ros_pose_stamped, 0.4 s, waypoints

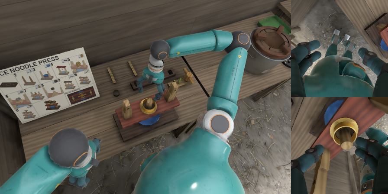R 372 -223 253, -12 24 -96, -94 -35 3, 58, tips 0 -38 146, 12 37 147, -12 38 147. L 291 148 403, 0 1 -100, 39 -92 -1, 71, tips 0 45 146, 12 -43 147, -12 -43 147. Base. Camera 156 127 1020, 25 -38 -89, -73 -68 9
right_pose: {position: {x: 0.3721, y: -0.2233, z: 0.2525}, orientation: {x: -0.813, y: 0.566, z: 0.119, w: 0.066}}
right_gripper: {position: 0.0584}
right_thumb: {thumb_x: 0.0000, thumb_y: -0.0382, thumb_z: 0.1456}
right_index: {index_x: 0.0115, index_y: 0.0371, index_z: 0.1466}
right_middle: {middle_x: -0.0115, middle_y: 0.0376, middle_z: 0.1469}
left_pose: {position: {x: 0.2907, y: 0.1482, z: 0.4028}, orientation: {x: -0.980, y: -0.199, z: 0.001, w: 0.004}}
left_gripper: {position: 0.0706}
left_thumb: {thumb_x: 0.0000, thumb_y: 0.0445, thumb_z: 0.1456}
left_index: {index_x: 0.0115, index_y: -0.0433, index_z: 0.1467}
left_middle: {middle_x: -0.0115, middle_y: -0.0431, middle_z: 0.1467}
base: {forward: 0.0000, left: 0.0000, turn_left: 0.000}

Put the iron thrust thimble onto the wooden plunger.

right_pose: {position: {x: 0.4740, y: -0.2194, z: 0.2226}, orientation: {x: -0.721, y: 0.690, z: 0.066, w: 0.026}}
right_gripper: {position: 0.0594}
right_thumb: {thumb_x: 0.0000, thumb_y: -0.0389, thumb_z: 0.1457}
right_index: {index_x: 0.0115, index_y: 0.0381, index_z: 0.1470}
right_middle: {middle_x: -0.0115, middle_y: 0.0386, middle_z: 0.1467}
left_pose: {position: {x: 0.2914, y: 0.1484, z: 0.4024}, orientation: {x: -0.980, y: -0.199, z: 0.001, w: 0.004}}
left_gripper: {position: 0.0710}
left_thumb: {thumb_x: 0.0000, thumb_y: 0.0447, thumb_z: 0.1456}
left_index: {index_x: 0.0115, index_y: -0.0434, index_z: 0.1466}
left_middle: {middle_x: -0.0115, middle_y: -0.0434, middle_z: 0.1467}
base: {forward: -0.0002, left: -0.0001, turn_left: 0.000}
